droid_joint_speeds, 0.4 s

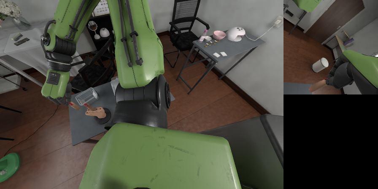R joints -22 127 126 31 59, 395 -188 1081, 25 18 -95, -8 98 17, 0, tips 15 41 125, 17 53 125, 6 45 62, -10 43 56. Torso joints 706. Base. Head -82 60. Camera 59 -65 1443, 7 -49 -87, -99 -14 0

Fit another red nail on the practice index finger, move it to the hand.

[0.04, 0.01, 0.00, 0.03, 0.03, 1.00, 0.000, 0.000, 0.000, 0.000, 0.000, 0.000, 0.000, 0.000, 0.000, 0.000, 0.000, 0.000, -0.054, 0.000, 0.000, 0.000, 0.00, 0.00]
